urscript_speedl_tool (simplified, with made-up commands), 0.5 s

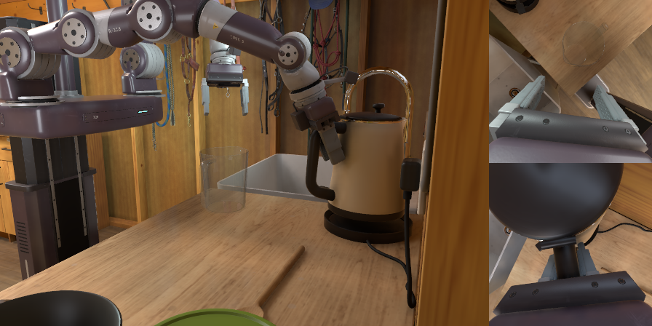R 179 155 776, 40 91 9, 21 1 -98, 28. L -51 82 1042, 5 93 -36, -97 -3 -22, 94. Camera 317, 0 21 98, 100 1 0

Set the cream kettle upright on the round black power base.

right: speedl(in_tool([-0.020, 0.010, 0.042, 0.00, 0.00, 0.00]), a=5)
right: rq_move(255)
left: speedl(in_tool([0.001, 0.000, 0.000, 0.00, 0.00, 0.00]), a=5)
left: rq_move(0)
